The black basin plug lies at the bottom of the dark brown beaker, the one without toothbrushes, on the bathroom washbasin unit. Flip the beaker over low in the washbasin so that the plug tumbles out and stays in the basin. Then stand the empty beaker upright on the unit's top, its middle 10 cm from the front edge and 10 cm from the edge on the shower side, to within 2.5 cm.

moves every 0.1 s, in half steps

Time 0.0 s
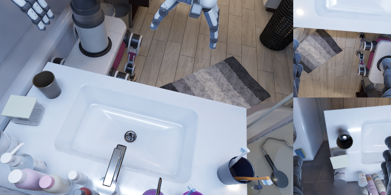C561 R423586359500600500597500475126t500425645i523574647m500574647r477574647e371507416 L529583345500600500403500525126t500576645i523426647m500426647r477426647e466508391

Lt500499500i500501500m500501500r500501500
L491514495497502503500t500491500i500509500m500509500r500509500
L475536487490508509500t500488500i500512500m500512500r500512500
L459558479484512515500t500489500i500511500m500511500r500511500
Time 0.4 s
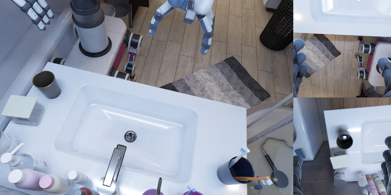C561 R423586359500600500597500475126t500425645i523574647m500574647r477574647e371507416 L525588343495600496404497528113t500567645i523436647m500436647r477436647e466508391

L449570477478516520500t500491500i500504500m500504500r500504500
L440572477475518523500i500504500m500504500r500504500
L438572478475518523500t500500501i500502500m500502500r500502500e535488502
L435570479475518523500t500490502i500509501m500509501r500509501e543490498
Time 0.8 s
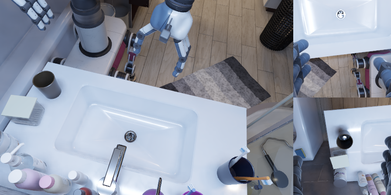C561 R423586359500600500597500475126t500425645i523574647m500574647r477574647e371507416 L514601338481597483409489540103t500561646i523440647m500440647r477440647e472505392

L433568480475518523500t500499499i500502500m500502500r500502500e538500488
L431562484475518523500t500499499e536506481
L433560486475518523500t500487500i500507500m500507500r500507500e550506480
L431556490474518525500t500501499i500499499m500499499r500499499e569504480
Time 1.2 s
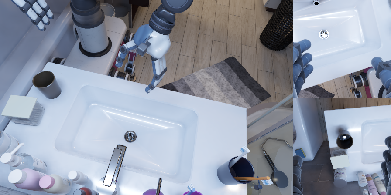C561 R423586359500600500597500475126t500425645i523574647m500574647r477574647e371507416 L497616334460586469419482556091t500555646i523446647m500446647r477446647e480506389

L432552495474518525500t500492500i500504500m500504500r500504500e576510476
L431550497475518523500t500506499i500496500m500496500r500496500
L432548501475518523500t500505499i500497500m500497500r500497500
L430546505476518525500
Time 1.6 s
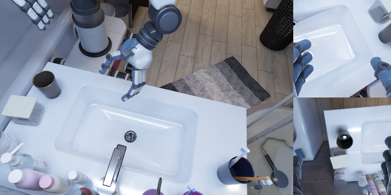C561 R423586359500600500597500475126t500425645i523574647m500574647r477574647e371507416 L483626334442572462430481569096t500557646i523443647m500443647r477443647e496510382

L432544507476518525500e558552451
L433540510475518523500e546560449
L433538514475518523500e550566450
L434536519474518525500e558578451
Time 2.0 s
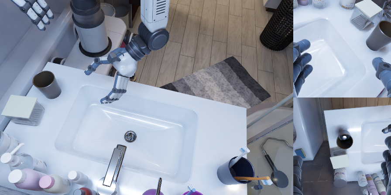C561 R423586359500600500597500475126t500425645i523574647m500574647r477574647e371507416 L468634336426554459443483580098t500559645i523443647m500443647r477443647e506522372

L436536524474518525500
L439534527475518523500
L439534529475518523500
L442532532476518525500
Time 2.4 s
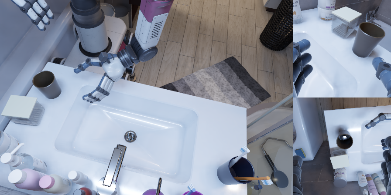C561 R423586359500600500597500475126t500425645i523574647m500574647r477574647e371507416 L454641342414534462456490589098t500559645i523443647m500443647r477443647e514539362

L444532537476518525500
L450530539477518524500
L454528539478516520500e489588473
L468520529485510514500
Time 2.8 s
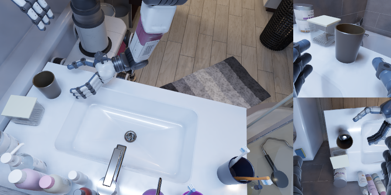C561 R423586359500600500597500475126t500425645i523574647m500574647r477574647e371507416 L444646350406515469468499595098t500559645i523443647m500443647r477443647e514559356

L485510514494506506500
hold
hold
hold
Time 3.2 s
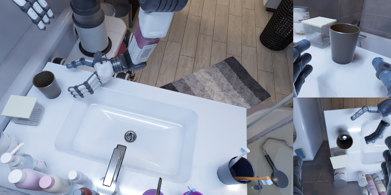C561 R423586359500600500597500475126t500425645i523574647m500574647r477574647e371507416 L443647351405512470470500595098t500559645i523443647m500443647r477443647e513563355

L477504494t500494500i500504500m500504500r500504500
L453506488
L436508483i500504500m500504500r500504500
L432508482t500501500i500499500m500499500r500499500
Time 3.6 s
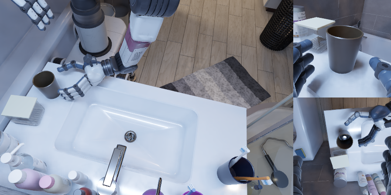C561 R423586359500600500597500475126t500425645i523574647m500574647r477574647e371507416 L433648348405512470470500595090t500554645i523446647m500446647r477446647e509564353

L436508483t500498500i500501500m500501500r500501500
L445508487t500501500i500503500m500503500r500503500e456512493
L455506488t500498500i500502500m500502500r500502500
L465504492t500493500i500505500m500505500r500505500
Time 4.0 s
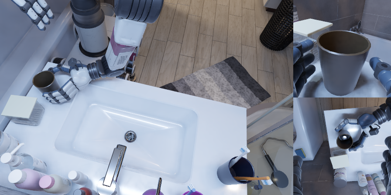C561 R423586359500600500597500475126t500425645i523574647m500574647r477574647e371507416 L423649345405512470470500595089t500554645i523448647m500448647r477448647e500567351

L480502495t500499500i500501500m500501500r500501500
Lt500494500i500503500m500503500r500503500
Lt500501500i500501500m500501500r500501500
Lt500499500i500504500m500504500r500504500
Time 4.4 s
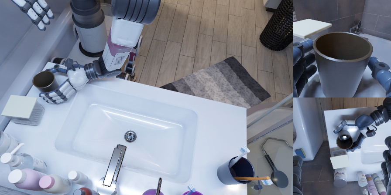C561 R423586359500600500597500475126t500425645i523574647m500574647r477574647e371507416 L420650345405513470470500595082t500551645i523450647m500450647r477450647e499567351

L500500500t500498500i500505500m500505500r500505500
Lt500497500
Lt500496500i500505500m500505500r500505500
Li500505500m500505500r500505500
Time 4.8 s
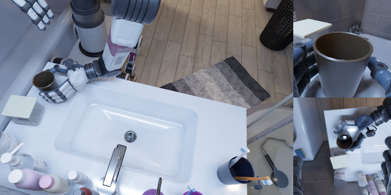C561 R423586359500600500597500475126t500425645i523574647m500574647r477574647e371507416 L420650345405513470470500595076t500549645i523455647m500455647r477455647e499567351

Lt500497500i500505500m500505500r500505500
Lt500497500i500505500m500505500r500505500
Lt500497500i500505500m500505500r500505500
Lt500497500i500505500m500505500r500505500
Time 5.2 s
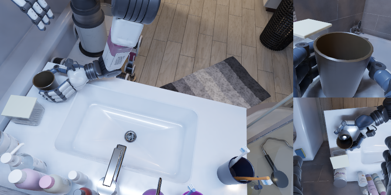C561 R423586359500600500597500475126t500425645i523574647m500574647r477574647e371507416 L420650345405513470470500595067t500546645i523460647m500460647r477461647e499567351

Lt500496500i500500499m500505500r500505500
Lt500495500i500499500m500505500r500505500
Li500498500m500505500r500505500
Lt500495500m500500499r500505500
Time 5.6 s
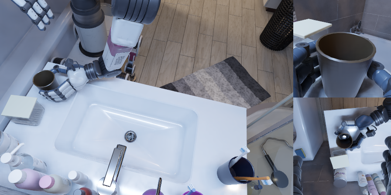C561 R423586359500600500597500475126t500425645i523574647m500574647r477574647e371507416 L420650345405513470470500595060t500542645i523460647m500465647r477465647e499567351

Lt500497500i500502500m500502500r500501500
Lt500492499i500505500m500504499r500503499
Lt500487498i500508499m500508499r500506499
L500498500t500487498r500507499
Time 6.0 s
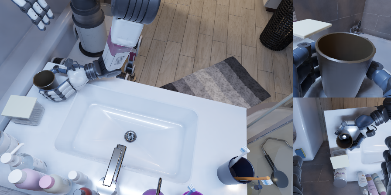C561 R423586359500600500597500475126t500425645i523574647m500574647r477574647e371507416 L420650345405513470470500595058t500540645i523463646m500465647r477465647e499567351

L500488500t500486498i500507499m500510499r500509499
L502476501
L507464498
L510458495
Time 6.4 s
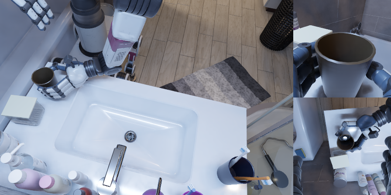C561 R423586359500600500597500475126t500425645i523574647m500574647r477574647e371507416 L421644344406513470469500595057t500540645i523464646m500465647r477466647e500563352

L508472496
L503490499
hold
hold
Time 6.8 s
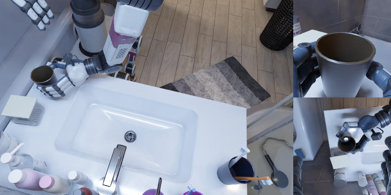C561 R423586359500600500597500475126t500425645i523574647m500574647r477574647e371507416 L422642344405513470470500595057t500540645i523464646m500465647r477466647e502559353

L500498500
hold
L505500498
L533500484501502498500
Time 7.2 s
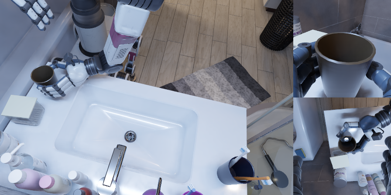C561 R423586359500600500597500475126t500425645i523574647m500574647r477574647e371507416 L423642344405513470470500595057t500540645i523464646m500465647r477466647e502559353

L565500468499506496500
L585502458501510492500e531472513
L593508455501510490500e528476512
L593514453501510490500e526486509
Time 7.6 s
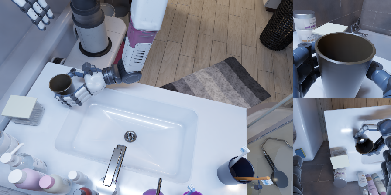C561 R423586359500600500597500475126t500425645i523574647m500574647r477574647e371507416 L441643335405518476476501597057t500540645i523464646m500465647r477466647e509554355

L596520452501512490500e523500506
L596524452501512490500e516510502
L593530455502512488500
L588540455502512488500
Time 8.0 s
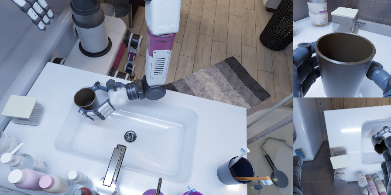C561 R423586359500600500597500475126t500425645i523574647m500574647r477574647e371507416 L458648327404525484484501599057t500540645i523464646m500465647r477466647e513556356

L586546456502514488500
L581552459502514488500e503560491
L576556461502512488500e499568491
L563556467502510488500
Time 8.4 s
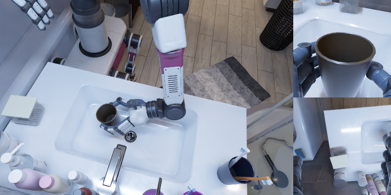C561 R423586359500600500597500475126t500425645i523574647m500574647r477574647e371507416 L475659318406533495495500600057t500540645i523464646m500465647r477466647e514569354

L549550475505506491500
L526530486527494495500
L508510494556478499500
L500500500578466500500
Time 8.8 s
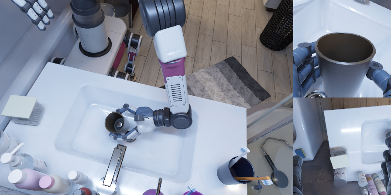C561 R423586359500600500597500475126t500425645i523574647m500574647r477574647e371507416 L482665315407537499488472595057t500540645i523464646m500465647r477466647e514578354

L499500502591462501500e487502495
L500500500597460501500
L498500499601458502500
L498498499601458502500e486502497
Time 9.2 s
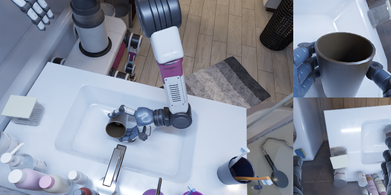C561 R423586359500600500597500475126t500425645i523574647m500574647r477574647e371507416 L482666315407537499467418547057t500540645i523464646m500465647r477466647e512578353

L500498500602458500500
L500500500600460500500
L500500500599460502500e489504496
L500500500595462502500
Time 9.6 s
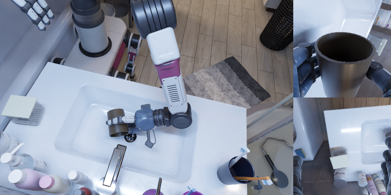C561 R423586359500600500597500475126t500425645i523574647m500574647r477574647e371507416 L482666315407538499464411472057t500540645i523464646m500465647r477466647e510578352

L500500500590462503500
L500498500587464501500
L500498500585466501500e492504497
L500500500580468501500
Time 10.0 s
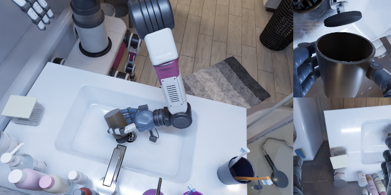C561 R423586359500600500597500475126t500425645i523574647m500574647r477574647e371507416 L482665315407537499477441423057t500540645i523464646m500465647r477466647e508579352

L500500500576470502500
L500500500570472502500e492504499
L500500500558476499500
L500500500534486499500
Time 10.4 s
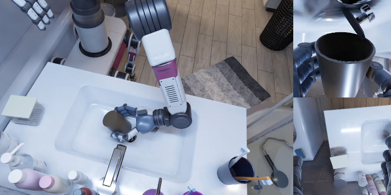C561 R423586359500600500597500475126t500425645i523574647m500574647r477574647e371507416 L482666315407538499496486401057t500540645i523464646m500465647r477466647e507579352

hold
L500500500502500501500
hold
hold
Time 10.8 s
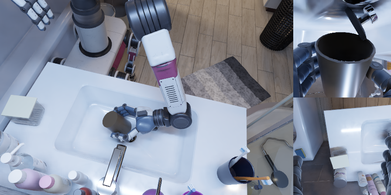C561 R423586359500600500597500475126t500425645i523574647m500574647r477574647e371507416 L482666315407538499498492400057t500540645i523464646m500465647r477466647e507580352

hold
L504470501478502501500
L508440503456504499500r500509498
L515420505436508496500e510408508
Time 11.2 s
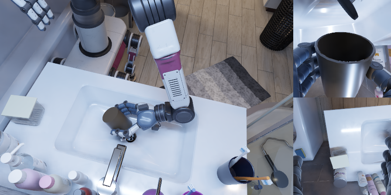C561 R423586359500600500597500475126t500425645i523574647m500574647r477574647e371507416 L483658315407537493496471404057t500540645i523464646m500465647r477466647e508572352

L525418507424510492500e514410514
L536426506419508490500e525420520
L542436507416508487500
L549448511413506482500
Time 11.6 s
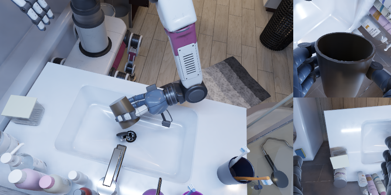C561 R423586359500600500597500475126t500425645i523574647m500574647r477574647e371507416 L491643316410536476486423438057t500540645i523464646m500465647r477466647e513555356

L555458511414504480500e547454530
L564466510415502476500e546470527
L572470507417502470500
L583472504419500465500
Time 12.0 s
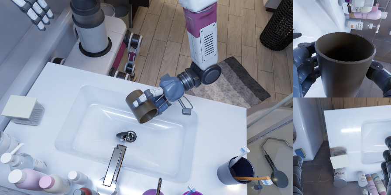C561 R423586359500600500597500475126t500425645i523574647m500574647r477574647e371507416 L505636317416531456468405493057t500540645i523464646m500465647r477466647e523547362

L594478504423496460500
L606484500428490453500e550492533
L614488496432486448500e546494531
L619492494437482445500e541500527
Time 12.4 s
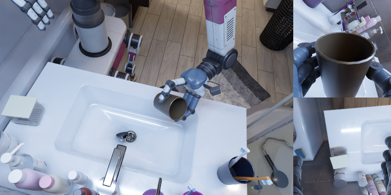C561 R423586359500600500597500475126t500425645i523574647m500574647r477574647e371507416 L528632316431529434437430534057t500540645i523464646m500465647r477466647e534544370

L622498493444478444500
L623506489449476446500
L621514488452476449500
Re501500498 L618528491457478453500e551556523
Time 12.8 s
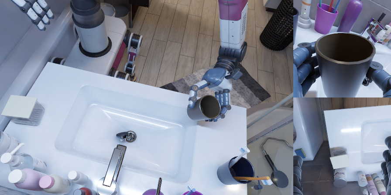C561 R423586359500600500597500475126t500425645i523574647m500574647r477574647e371507416 L554634314454523414412473540057t500540645i523464646m500465647r477466647e545549376

L607542492464482459500
L584548492475486470500
L563548495483488481500
L543542498489492490500
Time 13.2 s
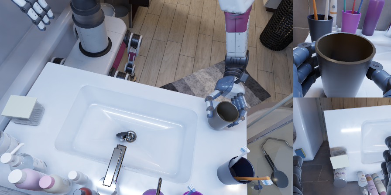C561 R423586359500600500597500475126t500425645i523574647m500574647r477574647e371507416 L571644313466515407406498534057t500540645i523464646m500465647r477466647e554563380

L528536499494496494500
L518530498
L513524498
hold
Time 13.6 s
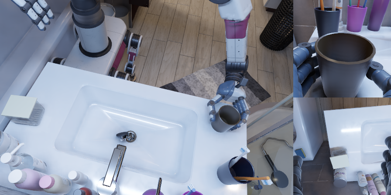C561 R423586359500600500597500475126t500425645i523574647m500574647r477574647e371507416 L575649312467514407406500533057t500540645i523464646m500465647r477466647e558572383

L502504501
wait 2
Lt500490499i500505500m500507499r500507499
Lt500497500i500502500m500502500r500502500
Lt500501500i500499500m500499500r500499500
Lt500502500i500498500m500498500r500498500
Lt500503500i500496500m500497500r500497500
Lt500504500i500496500m500496500r500496500
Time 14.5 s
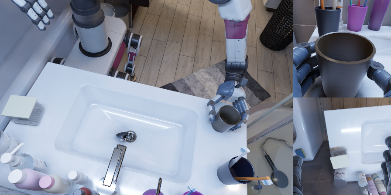C561 R423586359500600500597500475126t500425645i523574647m500574647r477574647e371507415 L575650312467514407406500533061t500542645i523462647m500463647r477464647e558572383

Lt500512500i500488500m500487500r500486500
Lt500510500
Lt500507500
hold
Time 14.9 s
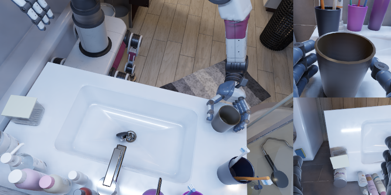C561 R423586359500600500597500475126t500425645i523574647m500574647r477574647e371507416 L575650312467514407406500533081t500551645i523452647m500452647r477452647e558572383

hold
hold
L501500503t500503500i500497500m500496500r500497500
L507496517t500511500i500488500m500488500r500488500
L512492536t500520500i500480500m500481500r500481500e502488505
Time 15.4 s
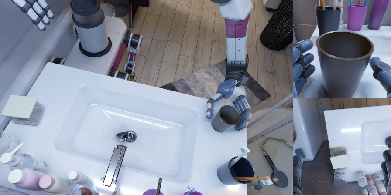C561 R423586359500600500597500475126t500425645i523574647m500574647r477574647e371507416 L575650314467514407406500533090t500554645i523447647m500447647r477447647e558572384

L518486551t500519500i500480500m500483500r500482500
L521480559t500514500r500489500
L524470568500500500500i500494499m500493499r500493499
L525462573t500505500i500498500
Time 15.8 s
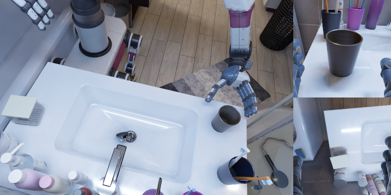C561 R423586359500600500597500475126t500425645i523574647m500574647r477574647e371507415 L580644328468515407405500533126t500573645i523427647m500428647r477428647e560567386

L523456568
L520456558
L512472536
hold
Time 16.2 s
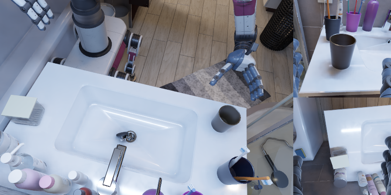C561 R423586359500600500597500475126t500425645i523574647m500574647r477574647e371507415 L584637338468515407405500533126t500576645i523426647m500427646r477427646e559562387

L500498500
Lt500499500
hold
L500500500
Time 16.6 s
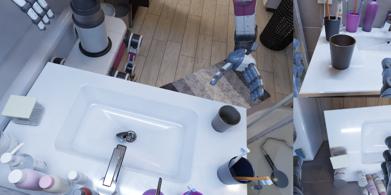C561 R423586359500600500597500475126t500425645i523574647m500574647r477574647e371507416 L584637338467515407406500533126t500575645i523426647m500427646r477427646e559562387

hold
hold
hold
hold
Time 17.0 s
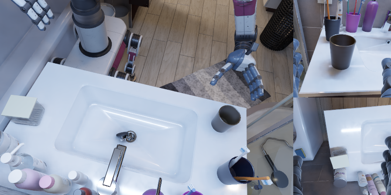C561 R423586359500600500597500475126t500425645i523574647m500574647r477574647e371507416 L584637338467515407406500533126t500575645i523426647m500427646r477427646e559562387

done
